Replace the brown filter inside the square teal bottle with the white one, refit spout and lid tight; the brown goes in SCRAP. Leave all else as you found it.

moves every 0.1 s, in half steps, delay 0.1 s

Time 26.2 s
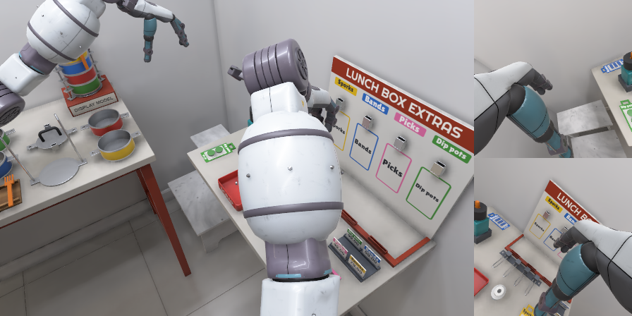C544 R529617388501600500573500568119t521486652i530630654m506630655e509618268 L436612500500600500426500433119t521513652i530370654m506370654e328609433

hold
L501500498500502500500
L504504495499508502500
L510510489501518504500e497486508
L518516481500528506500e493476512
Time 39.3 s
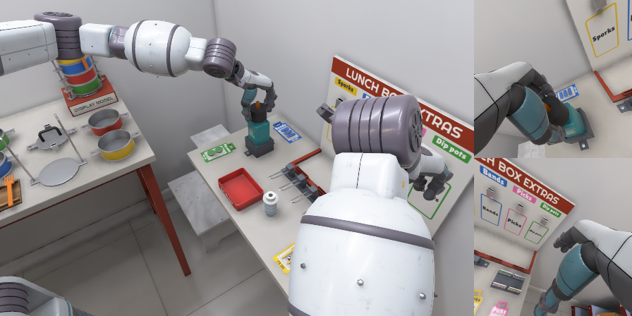C544 R563617342501600500592499539119t521486652i530630654m506630655e502618236 L508655467498600501417499445062t521483653i530401655m506401655e373582468

L501496503497564497500
L499500502496560499500
L501498503496558499500
L501498503496558499500
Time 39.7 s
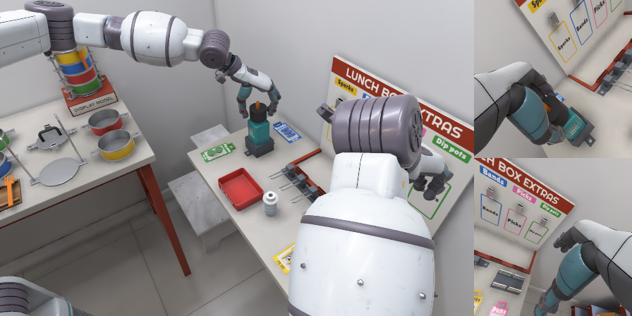C544 R563617342501600500592500539119t521486652i530630654m506630655e502617236 L508655466499600501400499491062t521483653i530401655m506401655e371576469

L501500503498558499500
L501500503498560499500
L502498501498562499500
L503498499498570499500e549542484
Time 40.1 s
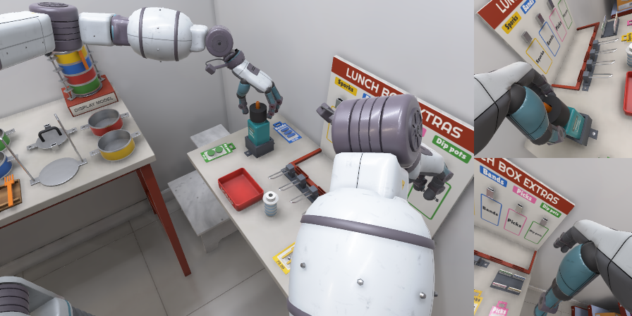C544 R563617342501600500592500539119t521486652i530630654m506630655e502617236 L508655467500600501406500534062t521483653i530401655m506401655e374578469

L502498501500578500500e565562473
L500502500499586502500
L502500501499596502500
L502498501499592502500
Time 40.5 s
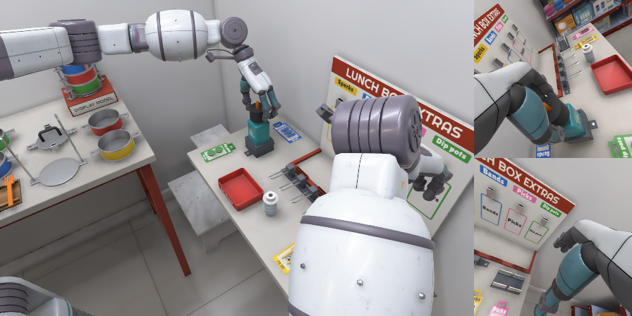C544 R563617342501600500592500539119t521486652i530630654m506630655e503618236 L508655467501600500439500579062t521483653i530401655m506401655e387588464

L501500498501564503500
L501498498501536503500
hold
hold
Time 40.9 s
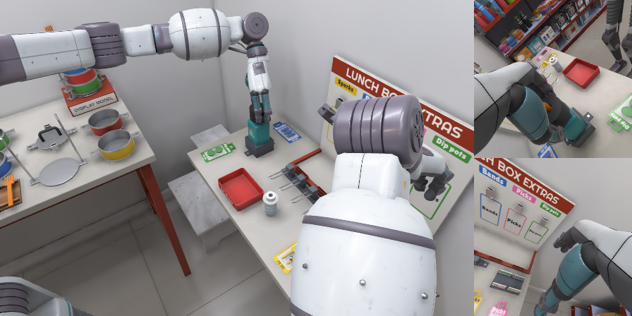C544 R563617342501600500592500539119t521486652i530630654m506630655e503618236 L508655467502600500484501599062t521483653i530401655m506401655e403589460

L499502502501500503500
L502500501
hold
hold
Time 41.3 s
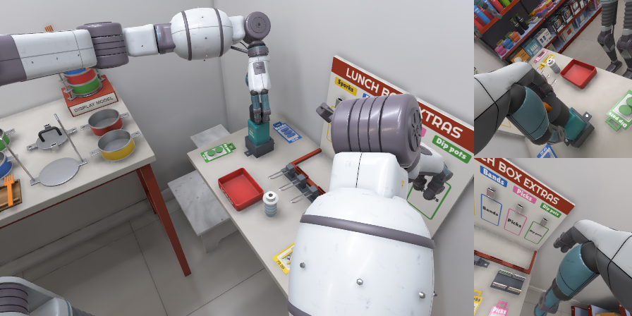C544 R563617342501600500592500539119t521486652i530630654m506630655e503618236 L508655467500600500485500599062t521483653i530401655m506401655e405588459

L498500499500498500500t500499500i500501500m500501500
L498500499500494500500t500496500i500505500m500505500
L500500500500490500500t500495500
L500500500500478500500t500495500i500506500m500505500
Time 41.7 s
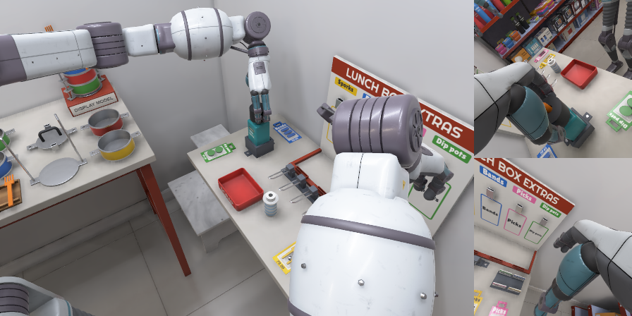C544 R563617342501600500592500539119t521486652i530630654m506630655e503618236 L508655467500600500483500599060t521482653i530403655m506402655e404588460

L500502500500442500500t500496500i500501500m500505500
L500500500500410500500t500496499i500504499m500502499e395496532
L497498501499404497500t501484498i500512498m500504499
L497498501499410497500t503473494i500520496m500507497
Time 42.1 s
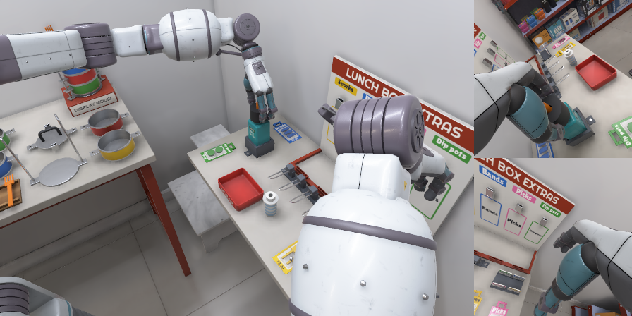C544 R563617342500600500592500539119t521486652i530630654m506630655e503618236 L509655467499600501447499585052t521479653i530405655m506407655e392589463

L499498497499418497500t504469493i500521495m500509497
L501498498499426496500t504468493i499523495m500511498
L501498498501432498500t504469493
L501498498501436498500t504470493i499522495m501510498
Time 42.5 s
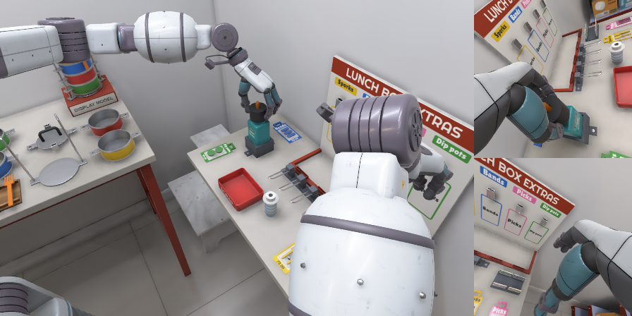C544 R563617342501600500592500539119t521486652i530630654m506630655e503618236 L508655467499600500408499539049t521477653i531407655m506408654e375585467

L501500498501436498500t504472494i499520496m501508498
L501500498501436498500t503475495i499518497m501507498
L501498498501438498500t503477495i499517497
L500500500501436498500t503478496i499516497m500506498
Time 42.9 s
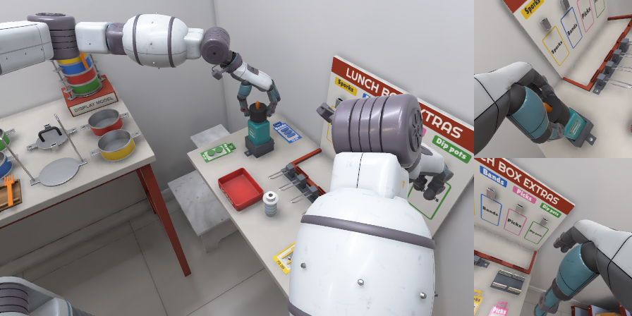C544 R563617342501600500592500539119t521486652i530630654m506630655e503618236 L508655467499600499400499492049t521477653i530407655m506409654e369583468

L502500501502428501500t503479496
L502498501502422501500t503480496
L502500501502414501500i499515497
L502500501504400501500
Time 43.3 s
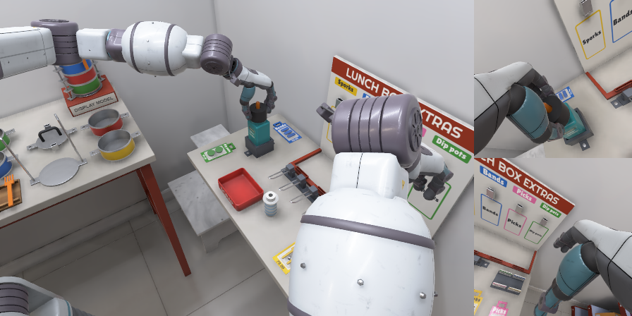C544 R563617342501600500592500539119t521486652i530630654m506630655e503618236 L508655467500600499417499444049t522478653i530407655m506409654e371588466

L504498501504390501500e587554466
L504498501504386501500t502477496i500517497
L504498501503386503500
L502500501503386503500e615546442
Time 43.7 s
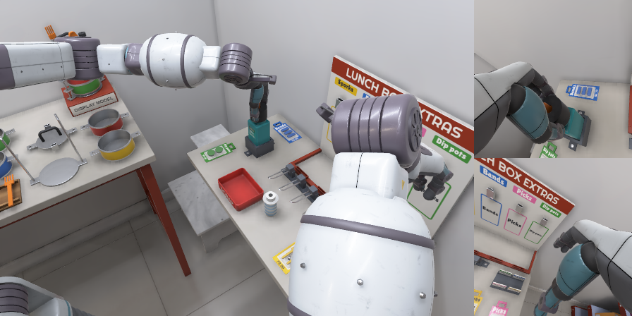C544 R563617342501600500592500539119t521486652i530630654m506630655e503618236 L509655467502600498480499402050t522478653i530407655m505409654e387599460

L500500500502402505500e600518453
L501500498502436505500e571476485
L500500500503466503500e540458506
L497500501501486503500
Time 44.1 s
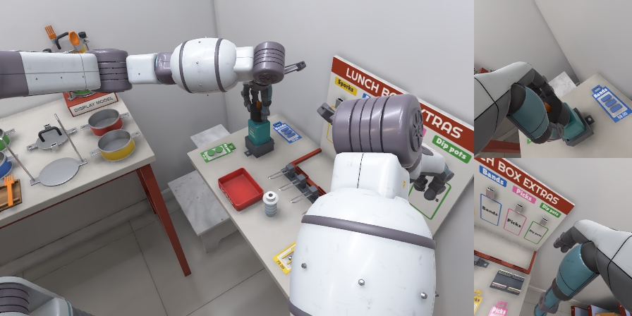C544 R563617342501600500592500539119t521486652i530630654m506630655e503617236 L509655467501600499545499411049t521478653i530407655m506409654e406602453

hold
hold
hold
L502500501502502501500t502488498i499509498m500503499
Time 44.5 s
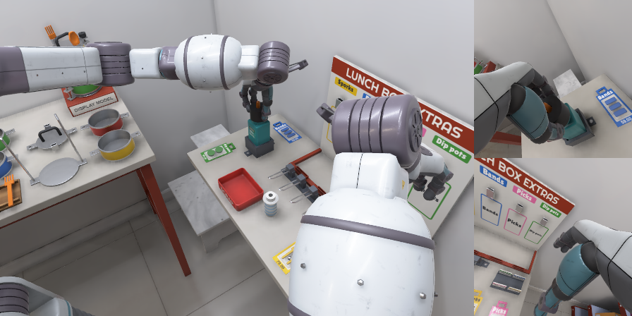C544 R563617342501600500592500539119t521486652i530630654m506630655e502618236 L509655467501600499551499414049t521478653i530407655m506409654e408599453

L501500503502504501500t500499500i500501500m500501500
Lt500501500i500499500m500499500
L500500500500504500500
L500500500500510500500t501500500i500499500m500499500
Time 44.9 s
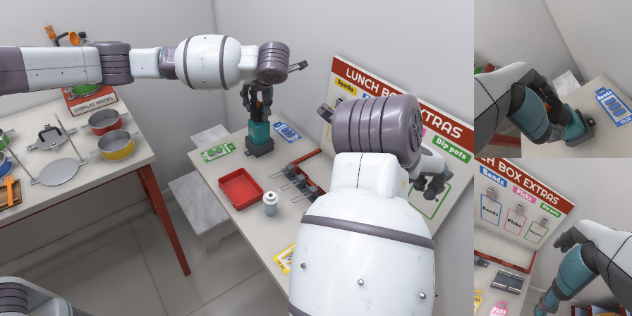C544 R563617342501600500592500539119t521486652i530630654m506630655e503618236 L509655467501600500549500413053t521480653i530406655m505408654e408599454

L500500500500520500500t500501500i500499500m500499500
L500500500500554500500t500504500i500496500m500495500e453476530
L498500499500590500500t500505500i500495500m500492500
L496498499500608500500t500503500
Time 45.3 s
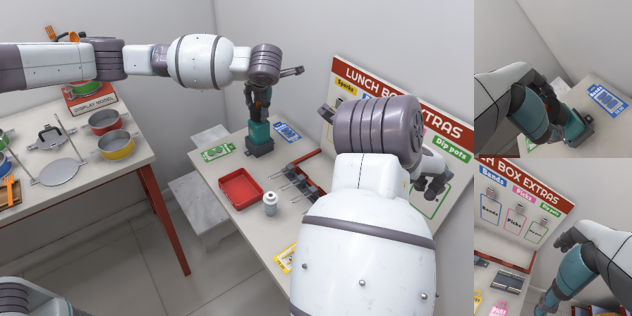C544 R563617342500600500592500539119t521486652i530630654m506630655e503618236 L509655467500600500522500402058t521482653i530403655m505404654e403597457

L496498499498612499500i500499500m500498500e394450547
L496500499497614497500t500499500
L498498499497612497500
L499500497497598497500e425456524
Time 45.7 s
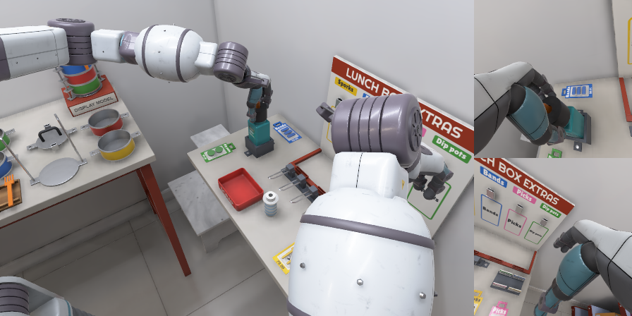C544 R563617342501600500592499539119t521486652i530630654m506630655e502617236 L508655467499600501443500418063t521484653i530401655m505400654e382587465

L500498500497586497500
L499498502497578497500e467458516
L499498502497568497500
L501496503497562497500
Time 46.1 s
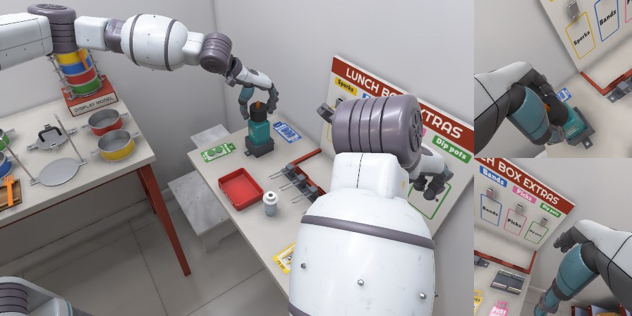C544 R563617342501600500592500539119t521486652i530630654m506630655e503618236 L508655467499600501406499467062t521483653i530401655m505401654e371578469

L501496503496560499500
L499498502496558499500
L502500501498558499500
L502500501498558499500
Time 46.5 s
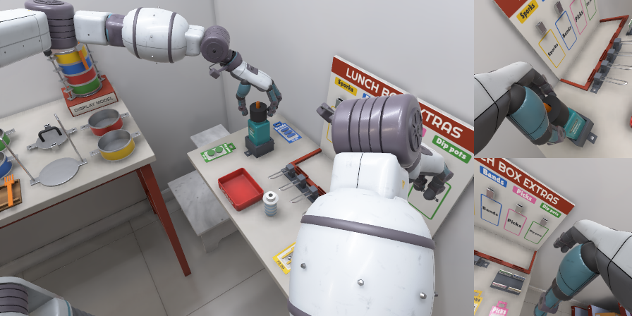C544 R563617342501600500592500539119t521486652i530630654m506630655e503618236 L508655467500600501401500511062t521483653i530401655m505401654e371576470

L502500501498560499500
L502498501498564499500
L502498501497572501500e557550478
L502498501499578502500e571562468
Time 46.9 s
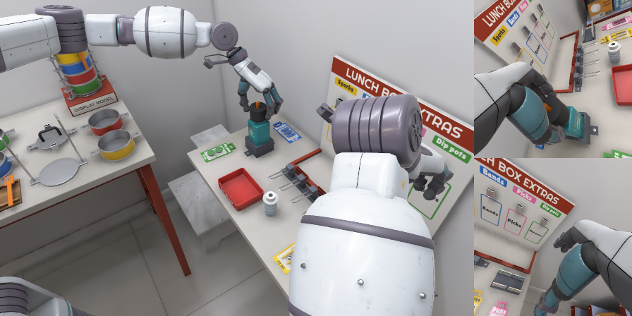C544 R563617342501600500592500539119t521486652i530630654m506630655e503618236 L508654467501600501416500554062t521483653i530401655m505401654e377579469

L500504500499588502500
L502502501499598502500
L503500499499586502500
L503500499501556503500
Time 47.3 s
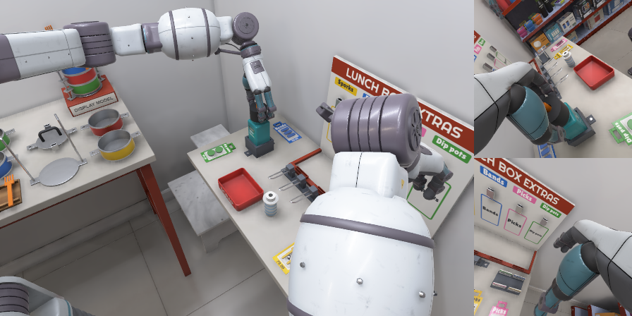C544 R563617342501600500592500539119t521486652i530630654m506630655e503617236 L508655467502600499467501594062t521483653i530401655m505401654e395588462

L500498500501528503500
hold
hold
L500500500501500503500
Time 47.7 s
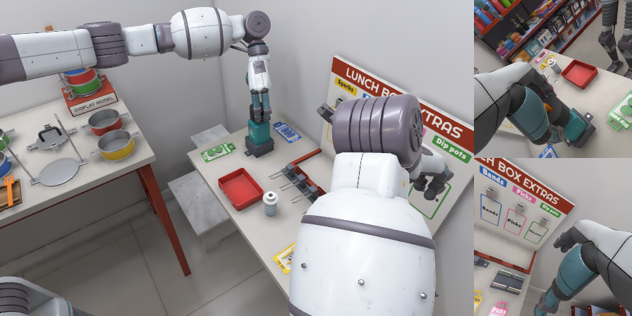C544 R563617342501600500592500539119t521486652i530630654m506630655e503617236 L508654467501600499485501599062t521483653i530401655m505401654e404588459

hold
hold
L499500502500498500500t500496500i499504500m500504500
L497500501500496500500t500495500i499505500m500505500
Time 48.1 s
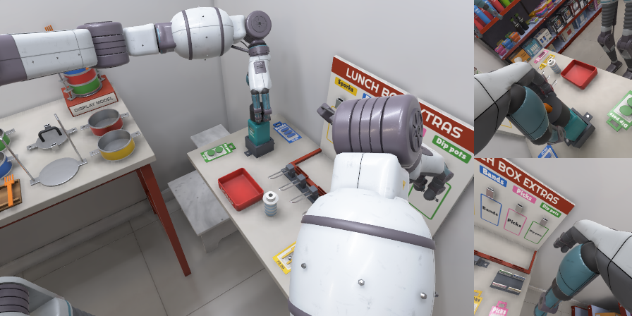C544 R563617342501600500592500539119t521486652i530630654m506630655e502618236 L508654467500600500485500599062t521483653i530401655m505401654e405588459

L497500501500492500500t500495500i500506500m500505500
L500500500500486500500t500496500i500506500m500505500
L501500498500458500500t500501500i500501500m500505500
L501502498500420500500t501494499i500505499m500501500e406498530
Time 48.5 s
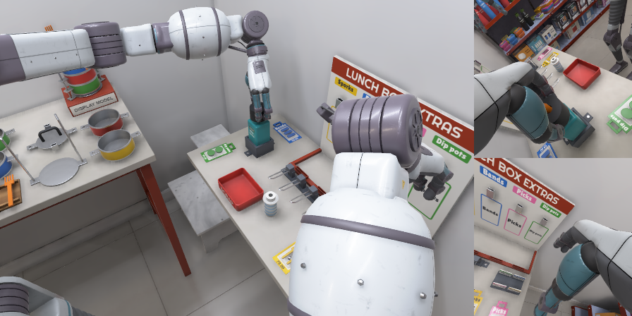C544 R563617342501600500592500539119t521486652i530630654m506630655e502618236 L508654467500600500476500597053t521480653i530406655m505407654e403588460

L497500501500402500500t502480497i500512498m501503499
L496498501499406497500t503469494i499520496m501506498
L498498499499414496500t503469493i499521495m501508498
L501498498499424497500t504469493i499524495m500511498
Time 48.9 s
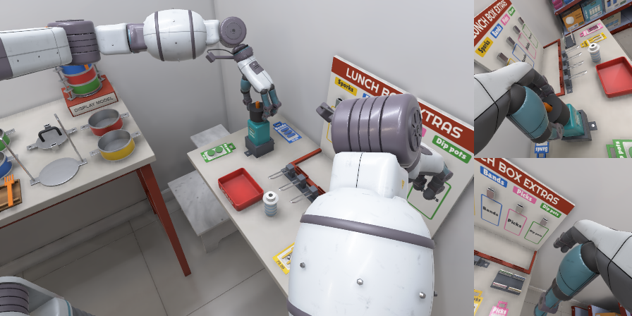C544 R562617342501600500592499539119t521486652i530630654m506630655e502618236 L508655467499600500421499561049t520477653i530406655m506408654e383587465

L501498498501432498500t504471493i499523495m500510497e448474515
L501498498501434498500t504473494i499521496m500509498
L500498500501436498500t504475495i499518496m500507498
L500498500501438498500t504477496i499517497e477502500
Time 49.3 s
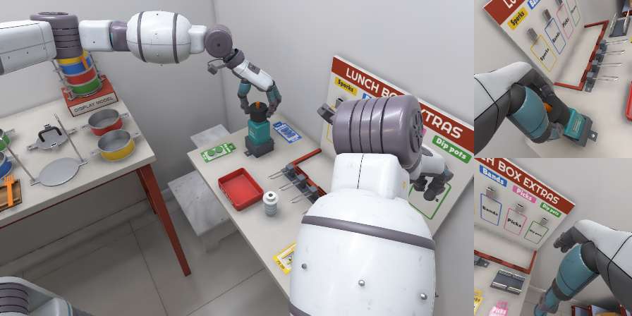C544 R563617342500600500592500539119t521486652i530630654m506630655e503618236 L508654467499600500401499514049t520477653i530407655m505409654e372583468

L501498498501438498500t503479496i499516497m501506498
L501500498501436498500t503481496i499515497
L503500499503430499500t503481497m501505499
L503500499502424501500t503481497
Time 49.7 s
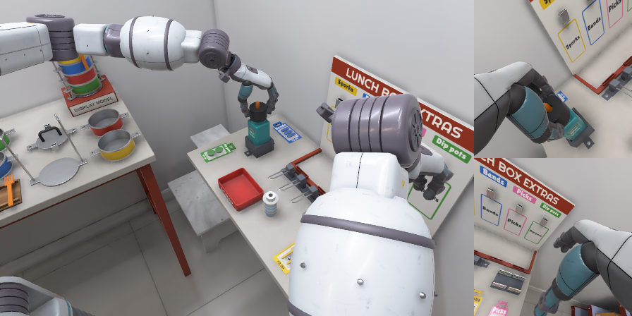C544 R563617342501600500592500539119t521486652i530630654m506630655e503618236 L508654467500600499405500468049t521478653i530407655m506409654e369584468

L503498499502418501500t503479496
L502500501502406501500e556542480
L504500501504394501500
L504498501504388501500
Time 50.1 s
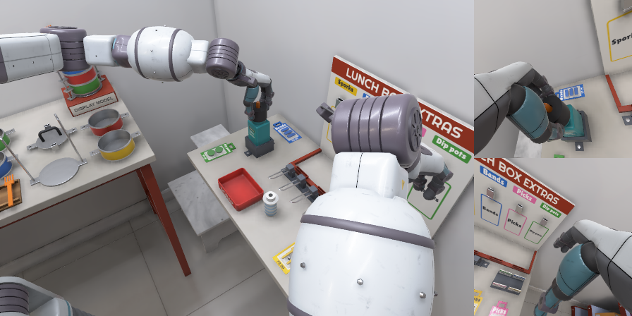C544 R563617342501600500592500539119t521486652i530630654m506630655e503618236 L508654467501600498444499417049t521478653i530407655m506409654e375591465

L504498501503386503500e609552452
L502498501503386503500
L502500501502392505500e610534444
L501500498502422505500e583494471
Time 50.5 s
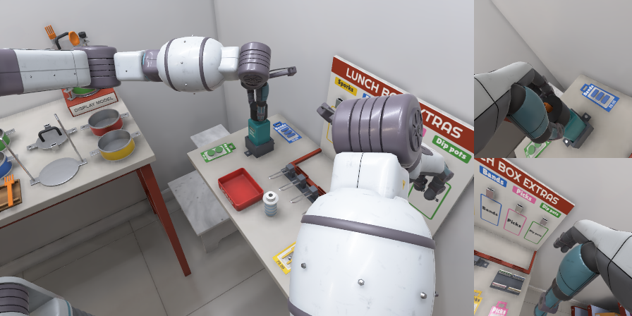C544 R563617342501600500592500539119t521486652i530630654m506630655e503618236 L509654467502600498523498403049t521478653i530407655m506409654e396602456

L501500498503454503500e553458500
L499500502503478503500
hold
hold
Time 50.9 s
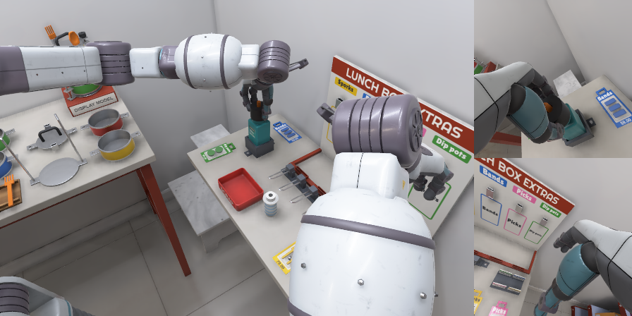C544 R563617342501600500592500539119t521486652i530630654m506630655e502617236 L509654467501600500551500414049t521478653i530407655m506409654e408599453

hold
L499500502500502500500t502484498i499512498m500504499
L499500502500504500500t501495500i500504500m500501500
L499500502500506500500t500501500i500499500m500499500
L500500500502506501500
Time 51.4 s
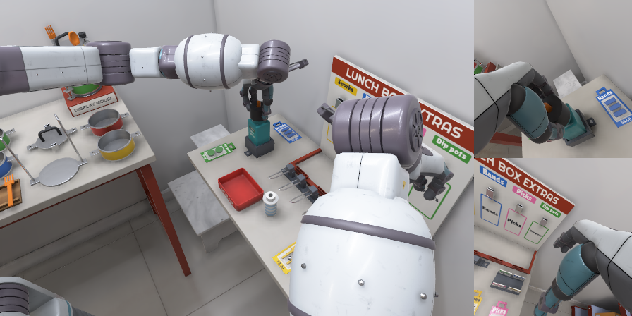C544 R563617342501600500592500539119t521486652i530630654m506630655e502617236 L509654467500600499550499413050t521478653i530407655m506409654e408599454

L500500500502508501500i500499500m500499500e495490509
L500500500500518500500t500500499i500499500m500499500
L500500500500554500500t500502500i500497500m500497500
L498500499500590500500t500505500i500495500m500492500
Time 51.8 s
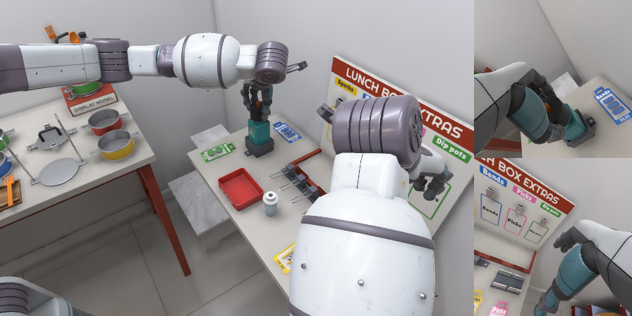C544 R563617342500600500592500539119t521486652i530630654m506630655e503618236 L509654467500600500543500409054t521480653i530405655m506407655e406597455

L496500499498610499500i500496500e397454550
L496498499497614497500t500502500m500496500
L496498499497614497500
L497502497499610497500t500499500m500501500e407450532
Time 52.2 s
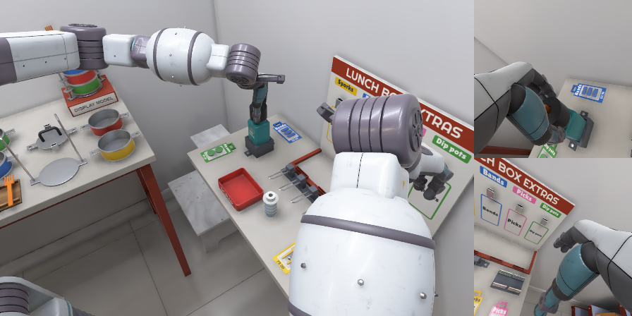C544 R563617342501600500592499539119t521486652i530630654m506630655e503617236 L509654467499600500471500404064t521484653i530401655m506400655e387589464

L501500498497598497500
L500498500497586497500
L499498502497578497500e465460513
L497498501497570497500
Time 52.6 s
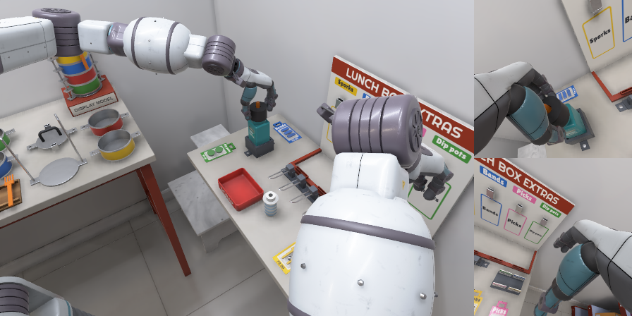C544 R563617342501600500592500539119t521486652i530630654m506630655e503618236 L509654467499600501414500449063t521484653i530400655m506401655e373580468

L499496502496562499500
L499502502496558499500
L501500503496558499500
L501498503498558499500
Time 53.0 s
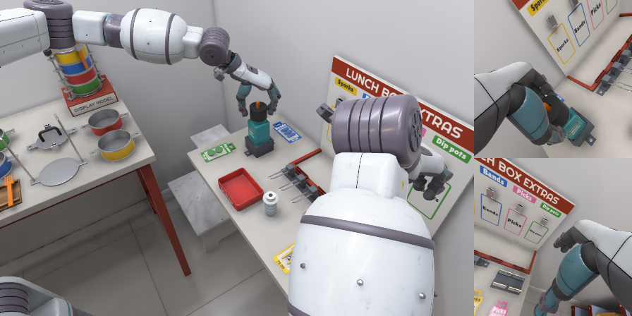C544 R563617342501600500592500539119t521486652i530630654m506630655e502618236 L508654467499600501400499494063t521484653i530400655m506401655e370575470

L502498501498560499500
L502500501498560499500
L503498499498564499500
L503498499498572499500e554550479
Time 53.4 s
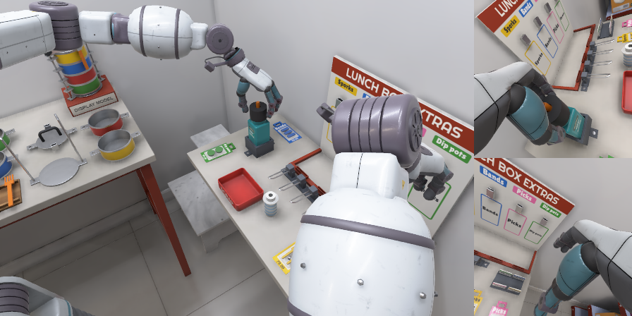C544 R563617342501600500592500539119t521486652i530630654m506630655e502617236 L508654467500600501407500537063t521484653i530400655m506401655e375577469

L502498501499578502500e570564470
L500506500499590502500
L502502501499602502500
L504496499499586502500
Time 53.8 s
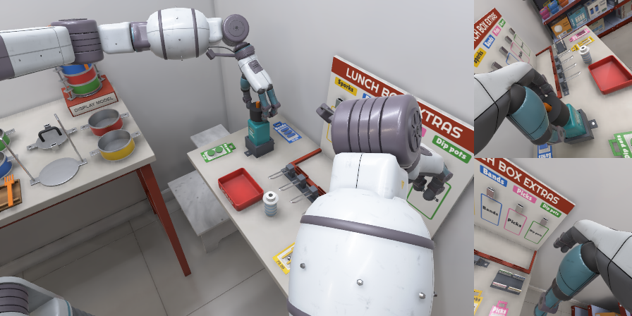C544 R563617342501600500592500539119t521486652i530630654m506630655e503618236 L508654467501600500443500582063t521484653i530400655m506401655e389588464

L503498499501554504500
L498500499502526505500
L497500501501508503500
hold
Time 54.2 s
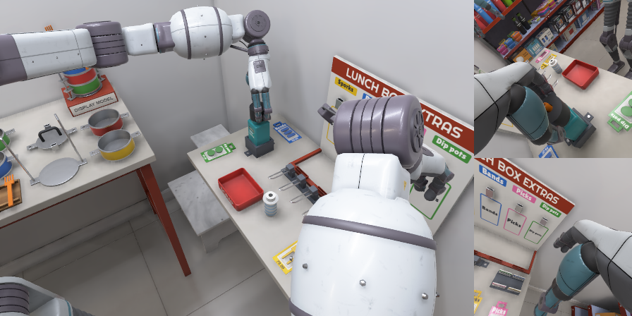C544 R563617342501600500592500539119t521486652i530630654m506630655e503618236 L508654467501600500485500599063t521484653i530400655m506401655e404588460

hold
L501500498502498501500t500499500i500501500m500501500
L501500498502496501500t500496500i500504500m500504500
L500500500500490500500t500495500i500505500m500505500
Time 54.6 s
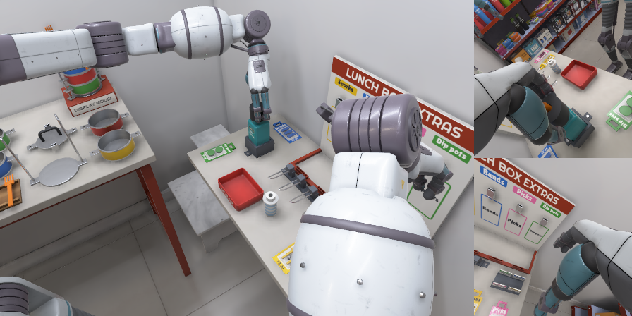C544 R563617342501600500592500539119t521486652i530630654m506630655e503618236 L508654467500600500485500599062t521483653i530400655m506401655e404588460

L500500500498478499500t500495500i500506500m500505500
L500500500500446500500t500496500i500502500m500505500e437498522
L498500499500416500500t500501500m500501500
L496498501500404500500t501489499i499508499m500503499
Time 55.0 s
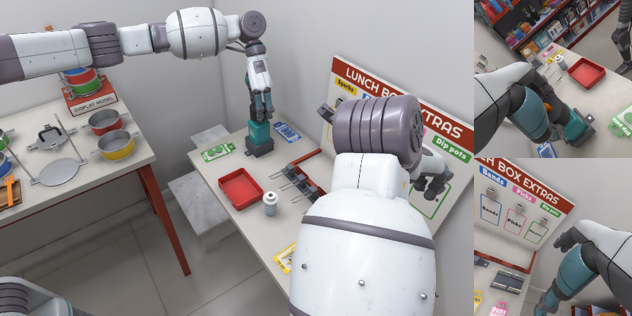C544 R563617342500600500592500539119t521486652i530630654m506630655e503618236 L509654467500600500465499594053t521479653i530405655m506407655e398588462

L496498499499406497500t503477496i499516497m500506498
L501498498499416496500t503469493i499521495m500510497e416476521
L503498499499428496500
L503498499499434497500t503470493i500522495m501511497
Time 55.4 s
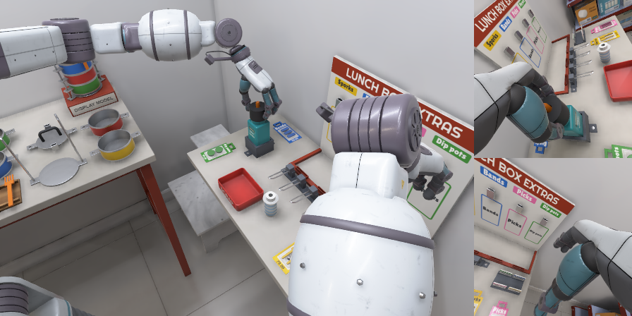C544 R562617342501600500592500539119t521486652i530630654m506630655e503618236 L508654467499600500418499557050t521477653i530406655m505408654e378585467

L499500497499436497500t504471493
L501498498501436498500t504473494i499520496m501510498
L501498498501438498500t504474494i499519496m500509498e478502501
L501498498501436498500t503476495i499517497m500508498
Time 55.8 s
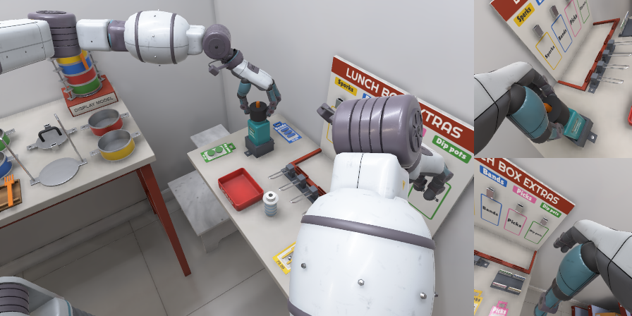C544 R563617342501600500592500539119t521486652i530630654m506630655e503618236 L508654467499600500400499506049t521477653i531407655m506408654e370582468

L500498500501432498500t503478496i499516497
L502498501503430499500t503479496m501507498
L504500499502426501500i499515497
L502500501502414501500t502480496
